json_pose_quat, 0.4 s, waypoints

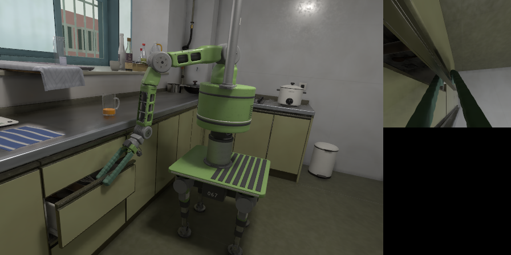R 453 605 167, 16 77 -61, -99 13 -10, 24. Camera -271 1359 739, 35 -90 -27, -92 -38 8
{"arm": {"position": [0.453, 0.605, 0.167], "rotation": [0.358, -0.609, 0.661, 0.254], "gripper": 0.024}}

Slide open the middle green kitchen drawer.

{"arm": {"position": [0.452, 0.605, 0.167], "rotation": [0.354, -0.612, 0.660, 0.253], "gripper": 0.000}}
